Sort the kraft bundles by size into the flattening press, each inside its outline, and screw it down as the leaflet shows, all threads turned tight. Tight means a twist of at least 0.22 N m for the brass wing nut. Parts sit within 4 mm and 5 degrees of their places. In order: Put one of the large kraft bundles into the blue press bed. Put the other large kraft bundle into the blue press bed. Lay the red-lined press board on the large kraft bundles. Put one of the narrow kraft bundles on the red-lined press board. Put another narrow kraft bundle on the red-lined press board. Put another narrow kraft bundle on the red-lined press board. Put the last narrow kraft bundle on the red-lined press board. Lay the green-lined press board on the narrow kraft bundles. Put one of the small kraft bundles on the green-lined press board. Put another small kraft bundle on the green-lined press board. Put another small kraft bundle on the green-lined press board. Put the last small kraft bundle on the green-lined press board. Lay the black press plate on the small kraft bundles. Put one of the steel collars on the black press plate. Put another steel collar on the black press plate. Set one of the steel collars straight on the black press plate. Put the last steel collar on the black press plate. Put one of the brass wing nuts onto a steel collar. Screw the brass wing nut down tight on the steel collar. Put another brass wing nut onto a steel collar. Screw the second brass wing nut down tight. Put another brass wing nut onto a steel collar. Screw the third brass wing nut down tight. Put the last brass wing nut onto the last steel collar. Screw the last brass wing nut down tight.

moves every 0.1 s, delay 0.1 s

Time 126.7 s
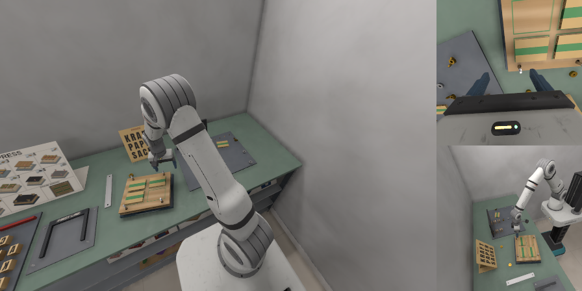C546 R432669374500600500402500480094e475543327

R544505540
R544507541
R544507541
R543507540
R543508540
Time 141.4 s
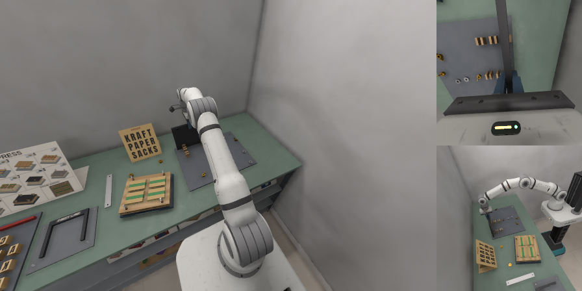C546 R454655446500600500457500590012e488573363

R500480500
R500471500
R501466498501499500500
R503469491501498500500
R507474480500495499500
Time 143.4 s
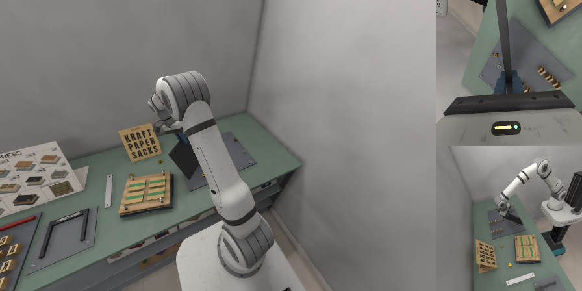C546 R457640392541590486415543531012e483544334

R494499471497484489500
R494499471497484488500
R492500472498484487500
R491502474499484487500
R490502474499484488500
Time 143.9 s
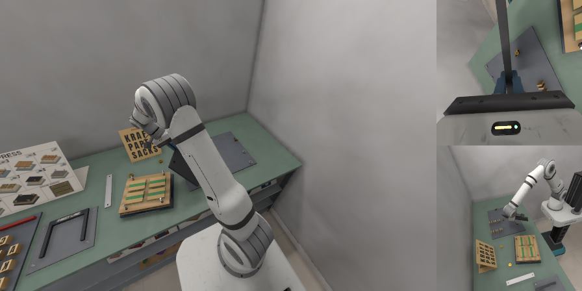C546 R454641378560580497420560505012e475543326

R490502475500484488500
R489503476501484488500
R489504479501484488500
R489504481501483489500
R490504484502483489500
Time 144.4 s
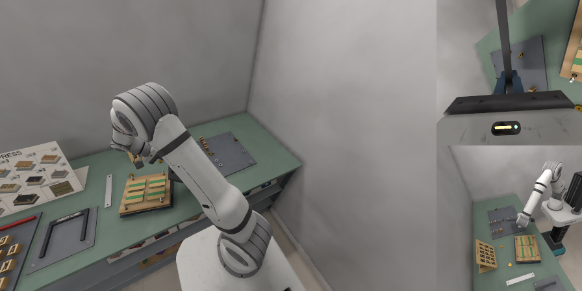C546 R448644366572567518435574484012e466544317

R490504484503483489500
R488504485504483490500
R487505485504482491500
R487505485505482491500
R487506485505483491500
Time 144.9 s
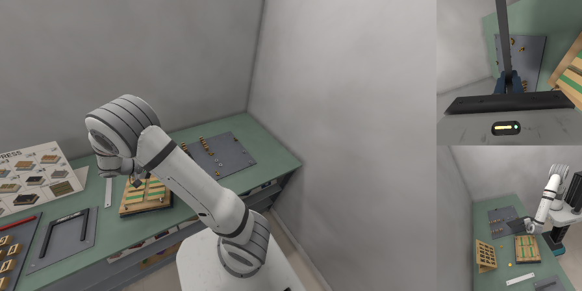C546 R442647359571554545454584471012e459546308

R486506486506483492500
R485507487506483492500
R484507487507482492500
R484508486508483493500
R483507486508483494500
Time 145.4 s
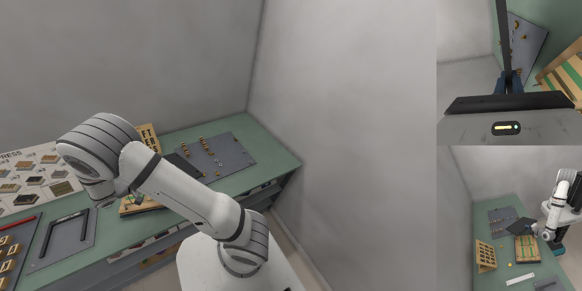C546 R433652351556539573476592469012e450551297

R484507486508483494500
R483507486509482494500
R483508486509482495500
R483508485510483496500
R483507485510483496500
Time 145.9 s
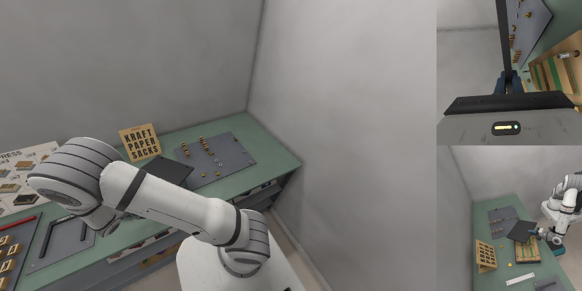C546 R425656345534527590491596475012e444555289

R483507485510483497500
R482508485510483498500
R483510485510483499500
R483512485511483499500
R482515484510483499500
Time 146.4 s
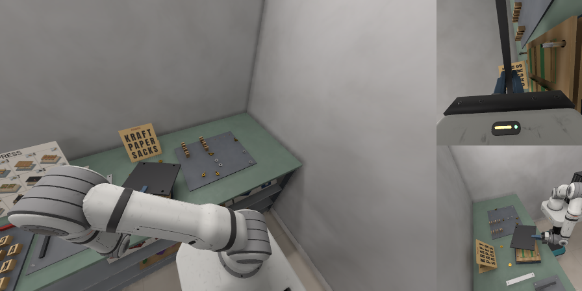C546 R416662338505512599500599488012e438564280

R483517484510484500500
R487516487508487501500
R492512491506491501500
R496505496
R499500498503499500500
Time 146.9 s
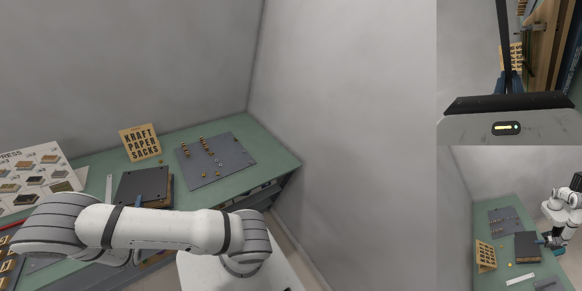C546 R409670331481501598501600499012e431576274

hold
hold
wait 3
R501497501
hold
hold
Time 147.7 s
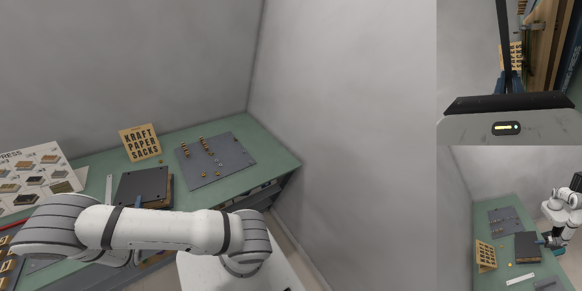C546 R409670332481501598501600499012e431577274

hold
R501503500
R501508500501500501500
R500509500502500501500
R500507499
R501506499
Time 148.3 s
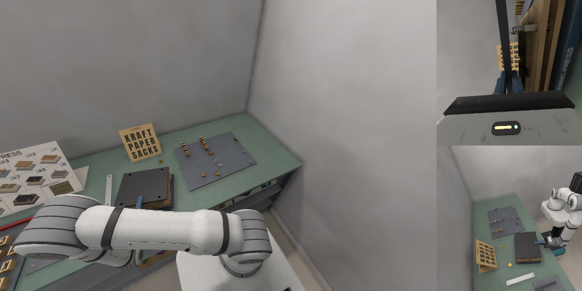C546 R409673332481502598501600499012e430579274

R500506500
R500503500
R501499500503500501500
hold
hold
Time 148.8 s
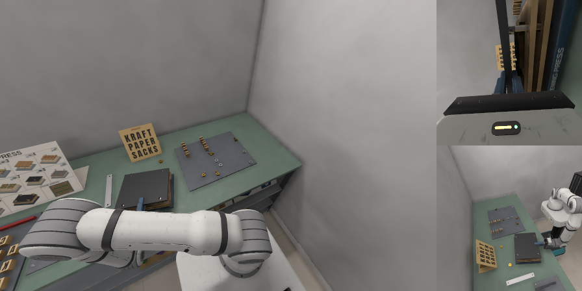C546 R409676332481501598501600499012e428583274

R500498499503500501500
hold
hold
R500503500500500500500
R501508500496500499510
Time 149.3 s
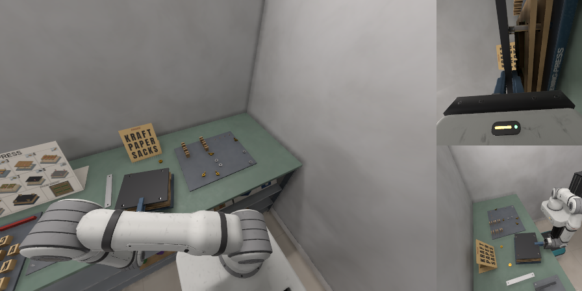C546 R409676331481500598500600500012e428583274

R501507500496500499506
hold
hold
R500499498
R502499492
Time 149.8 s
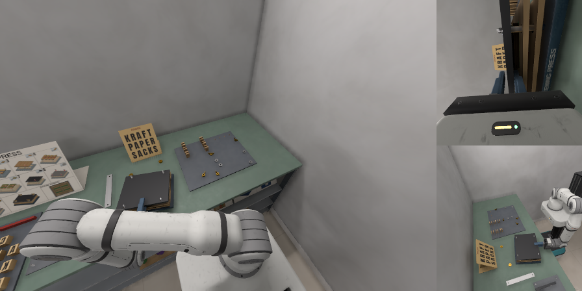C546 R409679332481504598501600496019e428583274

R503500486
R504500481
R504500479
R504498479
R504498481
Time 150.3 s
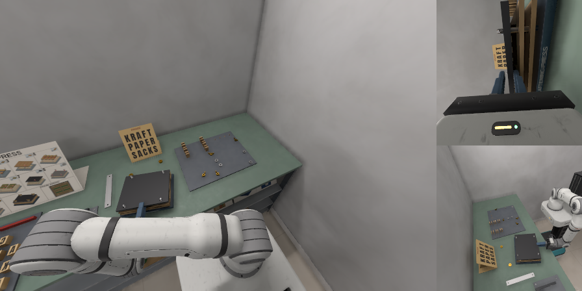C546 R410679325481504598501600496019e428584268

R503498488
hold
hold
hold
hold
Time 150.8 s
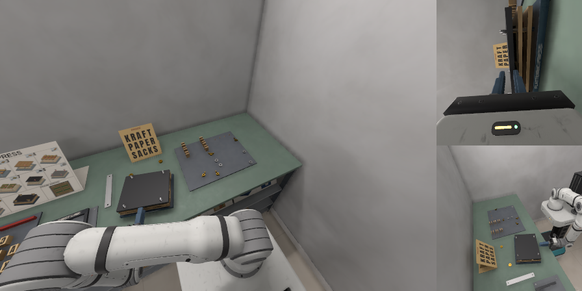C546 R411679320481504598501600496018e429583264

hold
hold
R500501500
hold
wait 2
R501491499497503500500
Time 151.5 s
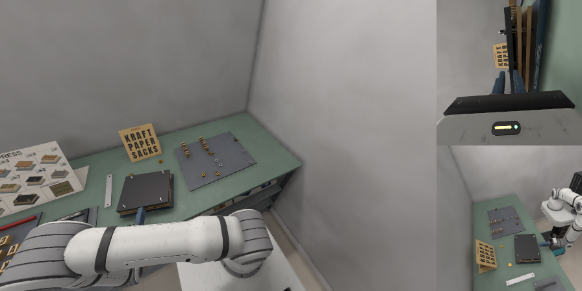C546 R411679320481504598501600496018e429584264

R502482498493507499500
R503472497489510499500
R505468497487512498500
R508470501485514498500
R513476506484514499524
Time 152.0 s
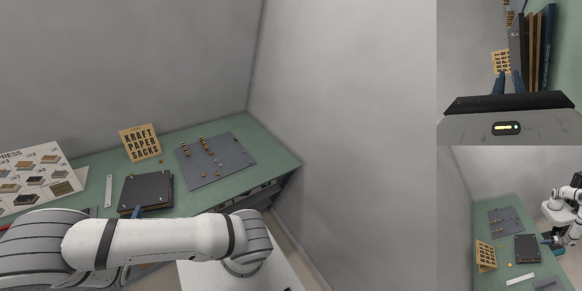C546 R412669319493517598502598483018e436568265

R519485515484514500500
R524492521485514500500
R528498526485514500500
R529500528485514500500
R530501529484514501500
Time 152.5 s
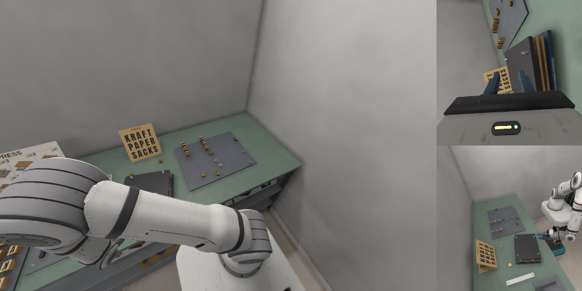C546 R422662327516543589495590457042e448551276

R530501528484514502500
R529500528485513503500
R529500527485513503500
R529500527485514503500
R529500527485514504500
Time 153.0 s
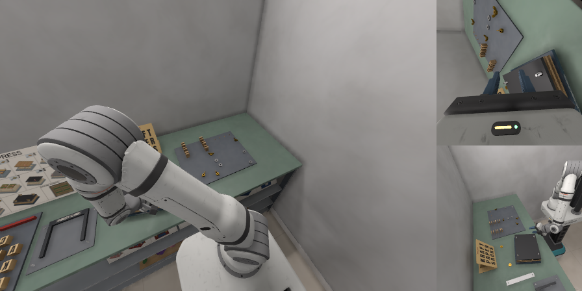C546 R437663341533566568480575437042e459541293

R528500527485513505500
R528500527485513505500
R527501527485513506500
R527502527486513506500
R529504529487514507500
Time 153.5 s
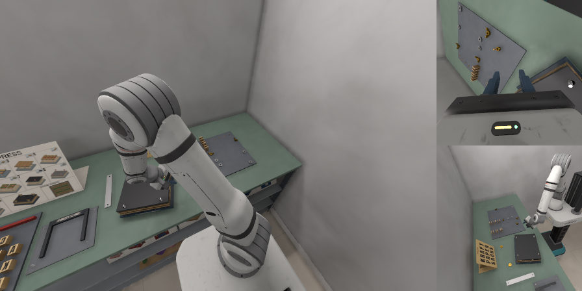C546 R451663355539583539458554427042e472536308

R531506532489515507500
R534511535491516508500
R535515537493517508500
R536517538494518508500
R535518538494518509500
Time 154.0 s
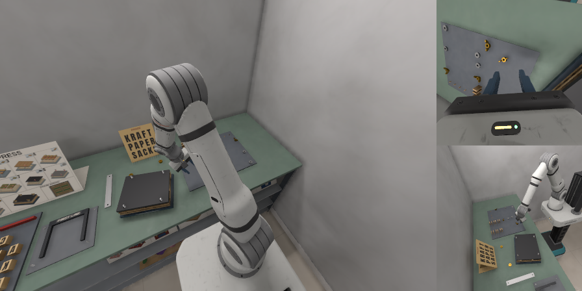C546 R468668372534593512433533433042e483537324

R536518538495518509500
R535517539496517509500
R535517539497517509500
R534518539497518510500
R533518538498518510500
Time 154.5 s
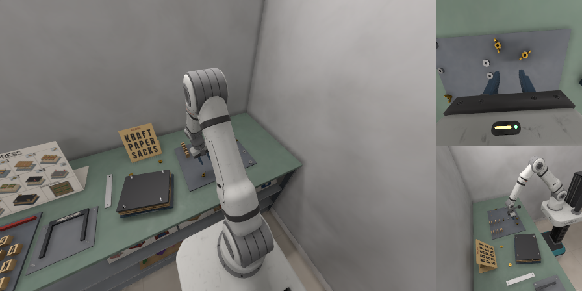C546 R485677392519598495412515456042e496545343

R530518535499516509500
R521517525499513507500
R512515514500509505500
R504509505500505503500
hold
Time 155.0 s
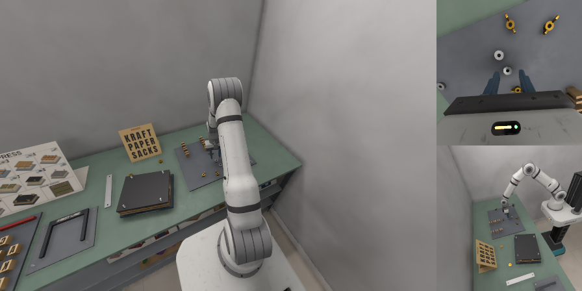C546 R498686406503599489402501479042e507554355

hold
hold
hold
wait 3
R501511500
R502521501
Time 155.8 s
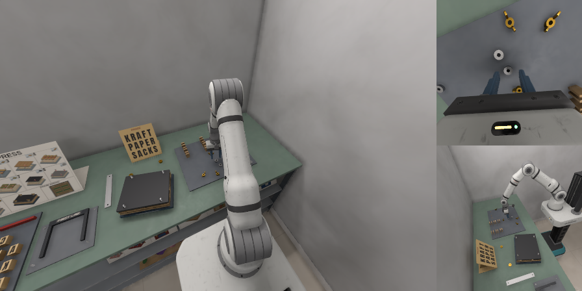C546 R498686407502599489402500481042e508555356

R502524501
R501517501
R500509499501500500500
hold
hold
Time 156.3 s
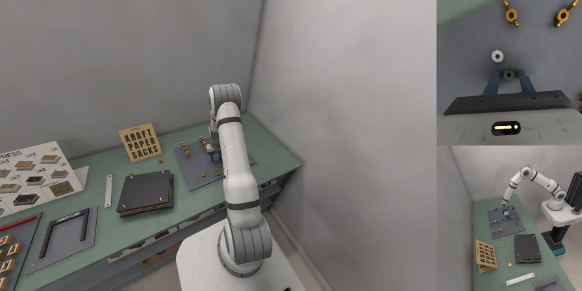C546 R499695407502599490402500481042e507561360

R500500500500500500475
hold
hold
hold
hold
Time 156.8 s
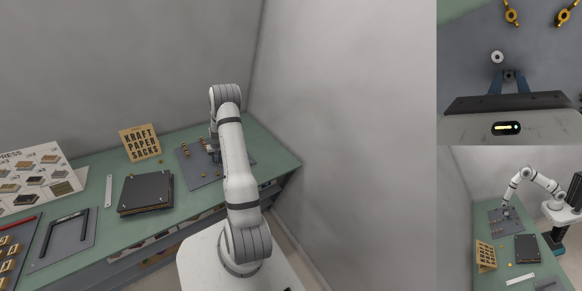C546 R499695407502599490402500481024e507561360

hold
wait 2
R500491500
R499483499
R492475497
R483472493
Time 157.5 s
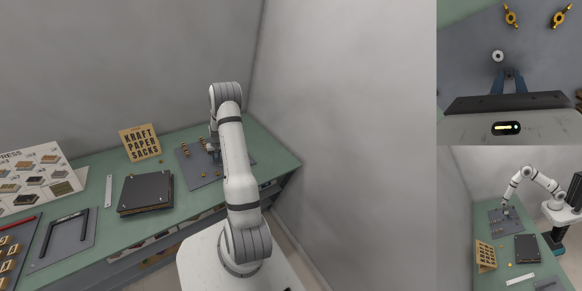C546 R498690406502599490402500481023e507557357

R468473489
R456477484
R448482481
R447485480
R446488480
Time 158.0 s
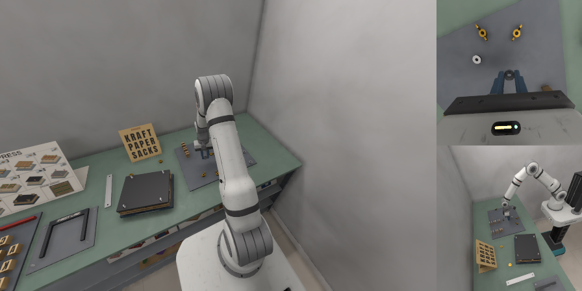C546 R479679400502599490402500481022e499550350

R446490481
R445491481
R445492480
R446492480
R446493480
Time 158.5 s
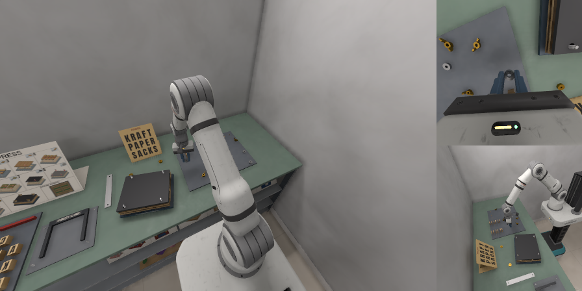C546 R451675390502599490402500481022e485549342

R445492480
R445492480
R445492480500499500500
R446493480
R445493481
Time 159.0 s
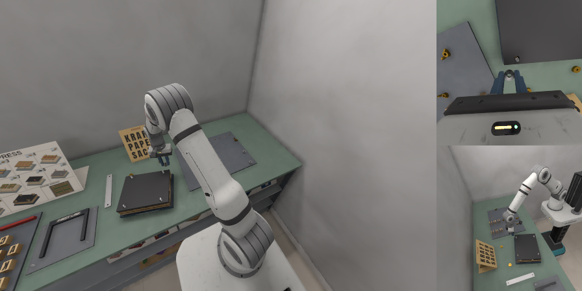C546 R424671380503599490402501480022e472551335

R445492481
R446492480
R446492480
R447493480
R449494482
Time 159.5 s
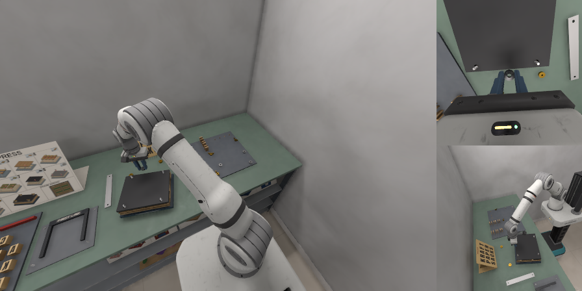C546 R396667370503599490402501480022e459558329

R460497486
R473500490
R487501495
hold
hold
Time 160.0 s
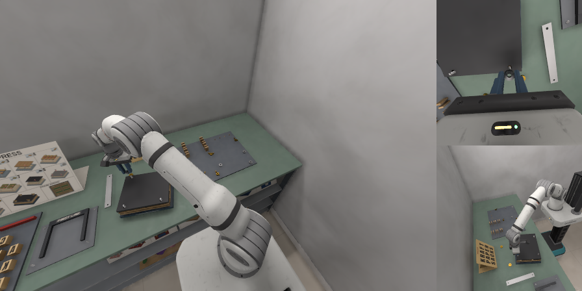C546 R381666364502599490402500480022e450566325

hold
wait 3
R501499501
hold
hold
hold
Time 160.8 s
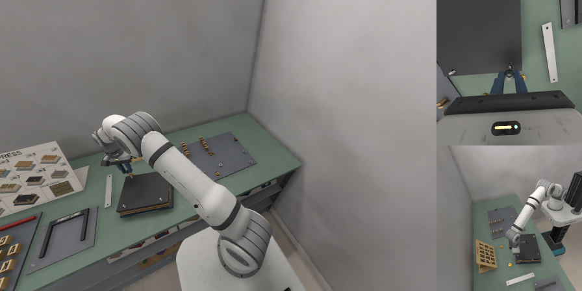C546 R381666364502599490402500480022e450566326

R500509498
R500518497
R500522498
R499518499
R500514499
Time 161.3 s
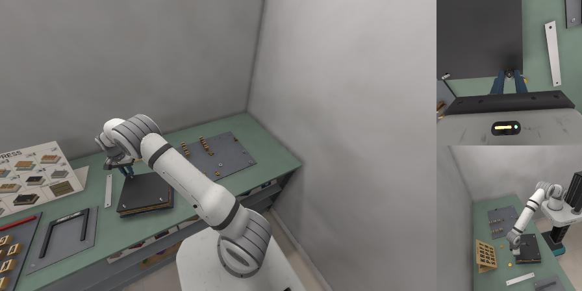C546 R381672364502599490402500480022e449568326

R500512499
R500510500
R500510500
hold
hold
